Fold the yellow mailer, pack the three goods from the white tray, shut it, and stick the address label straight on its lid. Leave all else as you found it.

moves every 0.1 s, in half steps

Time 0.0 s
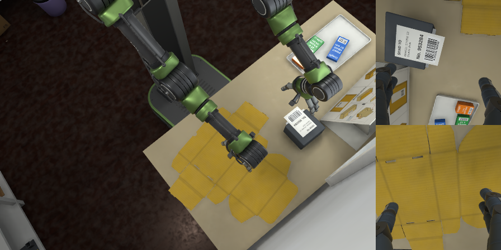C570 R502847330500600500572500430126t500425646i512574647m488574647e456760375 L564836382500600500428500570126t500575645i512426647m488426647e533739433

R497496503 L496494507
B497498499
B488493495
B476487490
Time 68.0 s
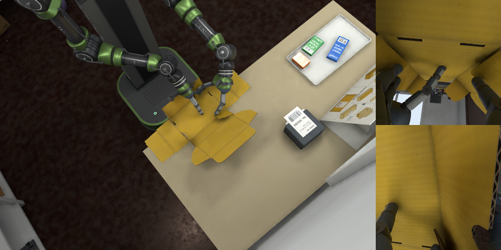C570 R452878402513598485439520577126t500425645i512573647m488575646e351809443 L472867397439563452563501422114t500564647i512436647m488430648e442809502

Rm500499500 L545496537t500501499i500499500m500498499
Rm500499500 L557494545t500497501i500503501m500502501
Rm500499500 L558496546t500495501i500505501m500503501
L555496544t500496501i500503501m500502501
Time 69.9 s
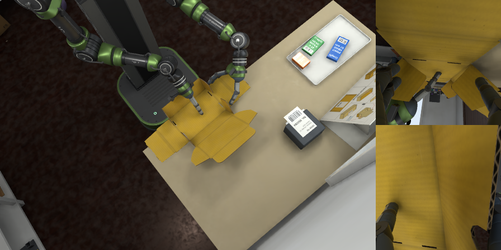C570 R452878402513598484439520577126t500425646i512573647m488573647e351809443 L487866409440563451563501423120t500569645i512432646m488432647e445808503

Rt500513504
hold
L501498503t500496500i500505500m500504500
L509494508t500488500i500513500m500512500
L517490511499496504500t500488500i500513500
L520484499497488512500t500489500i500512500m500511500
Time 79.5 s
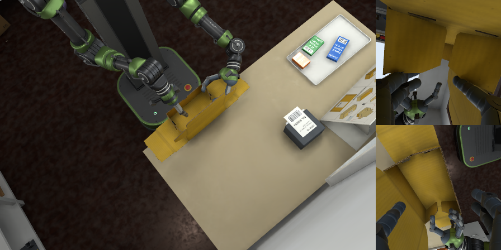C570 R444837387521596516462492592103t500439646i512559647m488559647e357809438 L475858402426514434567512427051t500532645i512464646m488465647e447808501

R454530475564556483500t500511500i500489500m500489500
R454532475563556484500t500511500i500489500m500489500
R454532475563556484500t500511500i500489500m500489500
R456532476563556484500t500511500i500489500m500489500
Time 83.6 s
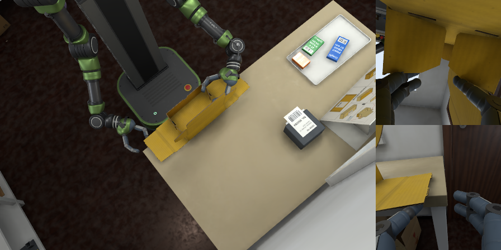C570 R395877353566518427426500433049t500467645i512532646m488533646e347809446 L475858402426514434567512427051t500532645i512464646m488465647e447808501

R514440493506476506500
R517434497510474507500
R523436501516474505500
R531438501518476505500
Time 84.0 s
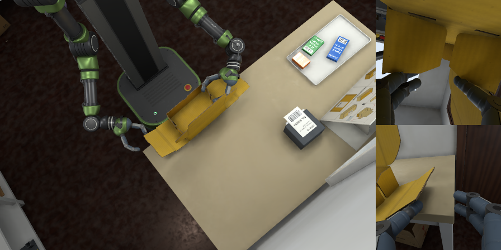C570 R398866353576526440437503422049t500466645i512532646m488533646e347809448 L475858402426514434568512427053t500534645i512463646m488465647e447808501

R539444502519478503500
R547448502522482503500
R555452503525486502500
R563456503528488502500t500499500
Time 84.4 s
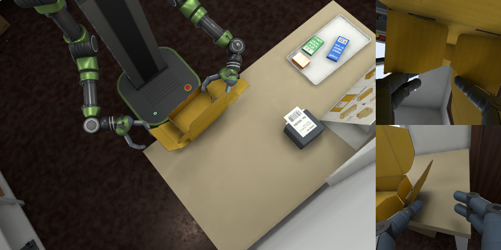C570 R407856354581535453446513417049t500466645i512532646m488533646e347809446 L475858402426514434568512427052t500534645i512464646m488465647e447808501

R570462503528490502500
R574468504528492502500
R576474505526494500500
R578480509524496499500
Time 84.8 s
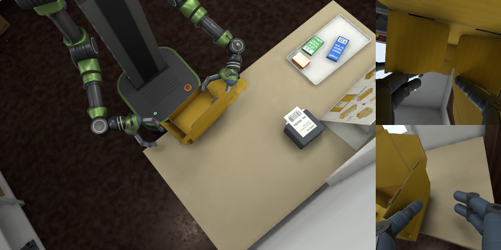C570 R420851355583543464450527418049t500466645i512532646m488533646e347809442 L476858402427514434568512428053t500535645i512464646m488465647e447808501

R579486511523498501500
R578490516523500501500
R575498521525504502500
R574508525525510502500
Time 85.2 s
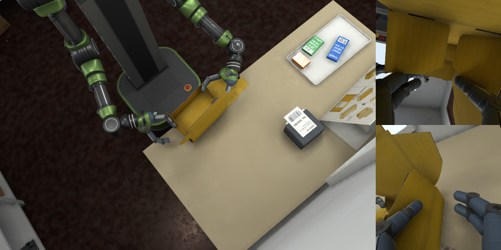C570 R434849358582549470449539423049t500466645i512532646m488533646e349809439 L476858402427514434568512427053t500535645i512464646m488465647e447808501

R568518528523514505500
R559528530517516511500
R552538527507518522500
R541544522495518533500t500498501
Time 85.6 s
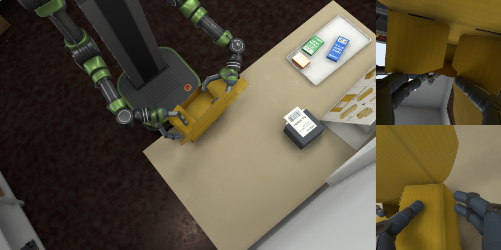C570 R444855363574559467438540433048t500467645i512532646m488533646e349809441 L476858402427514434568512428053t500535645i512464646m488465647e447808501

R529542514481518543500
R520538506471516551500t500498501
R514536500471512548500
R511538495477508538500
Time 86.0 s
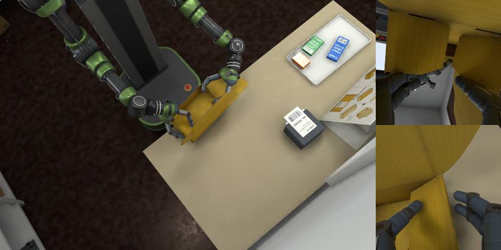C570 R447862364551571451424510435050t500465646i512532646m488533646e348809443 L476858402427514434568512428054t500535645i512464646m488465647e447808501

R508544491485504523500
R507548490491502513500
R506540492
R503524495t500502499
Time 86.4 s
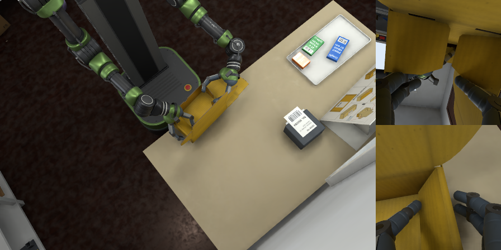C570 R448869363545572446423500436051t500464646i512532646m488533646e350809441 L476858402427514434568512427054t500535645i512464646m488465647e447808501

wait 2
Rt500502500
Rt500502500
Rt500500501i500496500m500496500
Rt500499500
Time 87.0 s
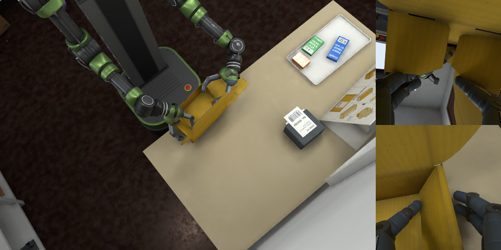C570 R448870363545572446423500436050t500465646i512532646m488532646e351809440 L476858402427514434568512427054t500535645i512464646m488465647e447808501

Ri500496501m500496501
Ri500496500m500496500
Ri500496500m500496500
Ri500495500m500495500
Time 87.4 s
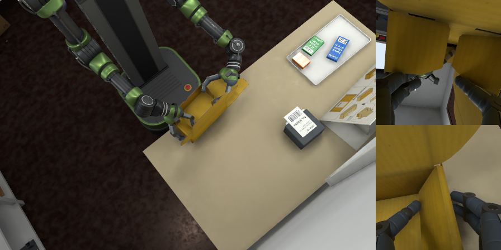C570 R448869363545572446423500436046t500464646i512527646m488527646e351809440 L476858402427514434568512427054t500535645i512464646m488465647e447808501

Ri500495500m500495500
Ri500495500m500495500
Ri500495500m500495500
Ri500495500m500499500
Ri500495500
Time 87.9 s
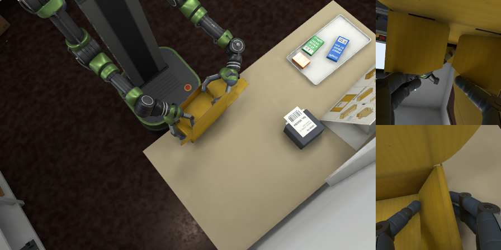C570 R448869363545572446423500436041t500464646i512521647m488523647e351809440 L476858402427514434568512427054t500535645i512464646m488465647e447808501

Rt500509498i500495498m500494498
Rt500518496i500489496m500487496
Rt500524493i500484493m500482493
R503502499t500518495i500484494m500482494
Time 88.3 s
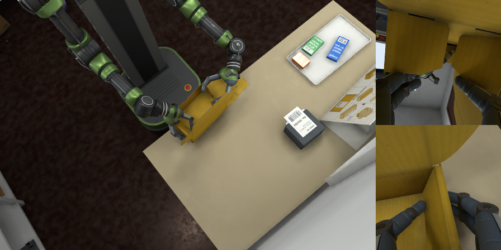C570 R448870362544572446423500436030t500472644i512519646m488520646e351809440 L476858402427514434568512427054t500535645i512464646m488465647e447808501

R506500499500498500500t500513497i500480493m500479493
R506498499500496500500i500480493m500479493
R507498500t500507499i500481493m500479493
R509498501500494500500i500482493 L493524507498502499500
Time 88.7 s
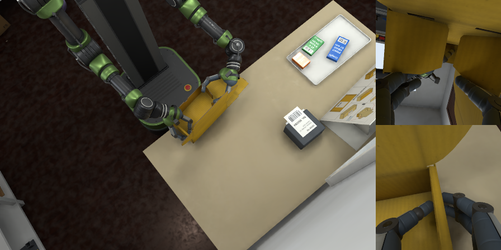C570 R448870361545572446423500436009t500486641i512511644m488512645e351809439 L476858402427514433568511428055t500536645i512463646m488465647e447808501

R509498501t500504499
R508498503503496499500
R508498503503496499500 L491524506
R509498501i500487494
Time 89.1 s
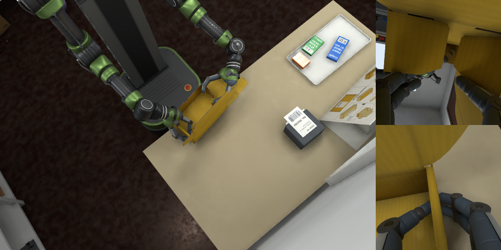C570 R448870360546572448425500434005t500487641i512508644m488510645e352809438 L476858402427514433568511428055t500536645i512463646m488465647e446808501

R509498501500494500500
R507498500
R507498500500496500500t500507498i500483493m500482493 Lt500499500
R508498498500496500500
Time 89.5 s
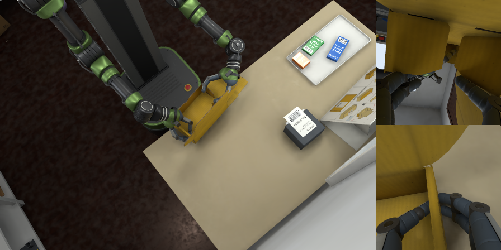C570 R449870359547572449427500432004t500486641i512507644m488508644e353809437 L476858402427514433568511428055t500536645i512463646m488465647e446808501

R507498497500496500500t500508498
R504502498500496500500t500509497i500486493
R505504496500496500500 Lt500502500
R506504494502496501500
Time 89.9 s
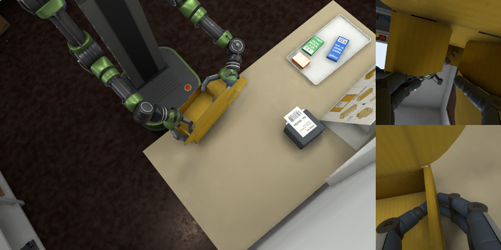C570 R449869358549571450428500430004t500485642i512505644m488506645e354809436 L475858402426514434568513427052t500533645i512463646m488465647e447808501

R504502493502496501500t500510496
R504502493
Lt500503501
R503504495502500497500
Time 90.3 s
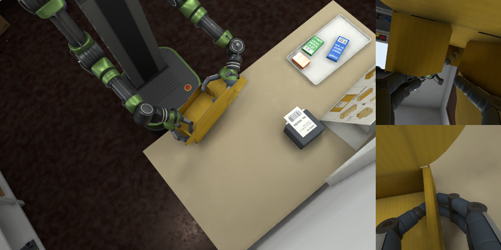C570 R450869358549572451430500429004t500484642i512504644m488505645e355809435 L475858402426514434568513427052t500533645i512463646m488465647e447808501

R502504497506500492500t500512496i500488494m500487493
R501504496509500489500
R501504496512500486500
R501504496513500487500
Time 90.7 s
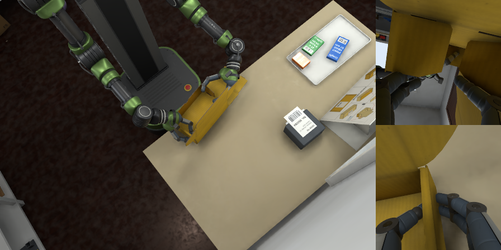C570 R450869358554571455430508429004t500483643i512503644m488505645e355809435 L475858402426514434568513427053t500534645i512463646m488465647e447808501

R501504496512500486500
R501504496512500486500i500490495
R501504496512502486500
R501504496510502488500
